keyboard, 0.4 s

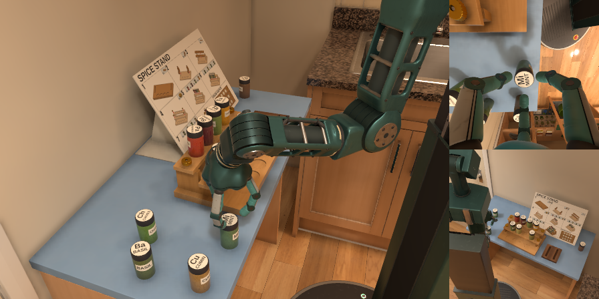R -8 582 598, 0 100 0, 59 0 -81, 49, tips 0 -33 152, 28 16 153, -28 16 152. Base. Camera 680, -2 57 82, 100 3 0

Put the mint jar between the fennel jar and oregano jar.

> f22
